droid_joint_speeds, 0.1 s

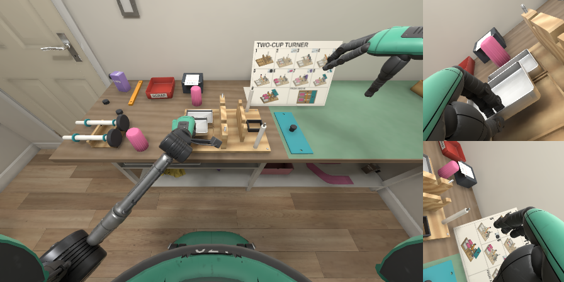R joints 20 59 22 119 81 -81 -27, 469 -348 313, 41 -6 -91, 68 69 26, 96, tips 15 -12 123, 21 106 124, 4 106 125, -13 107 122, -28 104 102. L joints 15 19 -36 122 -19 -73 44, 497 79 71, 38 2 -93, -92 -3 -38, 0, tips 15 -40 124, 23 -54 125, 6 -54 125, -10 -43 56, -22 -42 51. Torso joints 267. Base. Head 0 46. Camera 123 0 494, 62 0 -78, 0 -100 0

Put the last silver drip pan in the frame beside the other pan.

[0.00, 0.00, -0.02, 0.00, -0.01, 0.01, 0.01, 0.00, 0.000, 0.000, 0.000, 0.000, 0.000, 0.000, 0.000, 0.000, 0.000, 0.000, 0.000, 0.000, 0.000, 0.000, 0.000, -0.02, 0.08, -0.13, -0.05, -0.01, 0.07, 0.12, 1.00, 0.000, 0.000, 0.000, 0.000, 0.000, 0.000, 0.000, 0.000, 0.000, 0.000, 0.000, 0.000, 0.000, 0.000, 0.000, 0.003, 0.000, 0.000, 0.00, 0.00, 0.00]
